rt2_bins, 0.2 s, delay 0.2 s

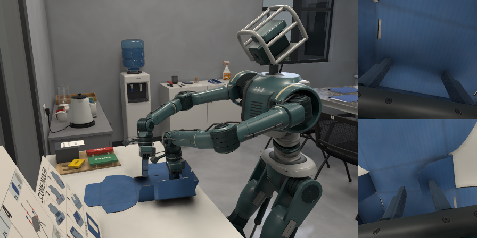R 579 -50 47, 9 31 -95, 0 -95 -31, 45. L 467 29 15, 0 0 -100, 0 -100 0, 100. Base. Camera 696 1235 635, -20 -94 -26, -98 21 -2

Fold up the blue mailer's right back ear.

0 111 104 145 122 133 128 152 128 128 128 128 128 128 24 128 128 128
